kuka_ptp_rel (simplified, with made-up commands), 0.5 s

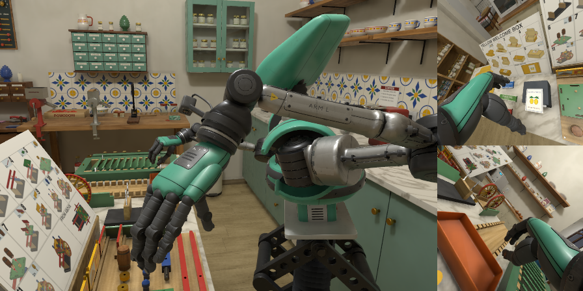R joints 34 51 -16 99 89 -47 -45, 601 -232 966, 47 27 -84, 50 70 51, 17, tips 15 31 125, 24 63 125, 6 63 126, -10 40 65, -21 39 59. L joints 77 143 -50 125 93 -75 47, 235 567 1130, 1 0 -100, -57 -82 -1, 96, tips 15 12 123, 21 -106 124, 4 -106 125, -13 -107 122, -28 -104 102. Torso joints 231. Base. Camera 105 936 1366, 19 -95 -25, -98 -20 2

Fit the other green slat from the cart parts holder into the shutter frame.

R: PTP_REL {A1 14.70, A2 -8.81, A3 -14.91, A4 1.51, A5 -8.73, A6 -13.90, A7 4.84}
R: GRIP(16.9)
